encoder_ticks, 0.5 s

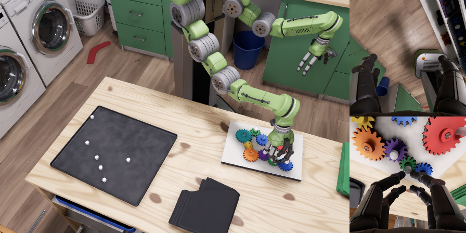R joints -6 42 7 65 129 125 71, 695 -161 80, 24 -9 -97, 35 94 0, 9, tips 18 -12 147, 18 13 147, -18 12 147, -18 -11 147. L joints 26 -35 91 61 71 -160 135, 397 350 97, 0 0 -100, 0 -100 0, 126, tips 18 74 147, 18 -74 147, -18 -74 147, -18 74 147. Torso joints 638. Base. Camera 1037 -808 1148, -55 30 -78, 52 85 -4
1979,2526,2122,2790,3520,3470,2854,9,18,-12,147,18,13,147,-18,12,147,-18,-11,147,2341,1646,3085,2747,2854,224,3585,126,18,74,147,18,-74,147,-18,-74,147,-18,74,147,638,0,0,2048

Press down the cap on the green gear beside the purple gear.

1979,2528,2100,2776,3552,3419,2888,0,18,-3,145,18,3,144,-18,3,144,-18,-2,144,2339,1651,3083,2743,2853,224,3586,126,18,74,147,18,-74,147,-18,-74,147,-18,74,147,637,0,0,2048
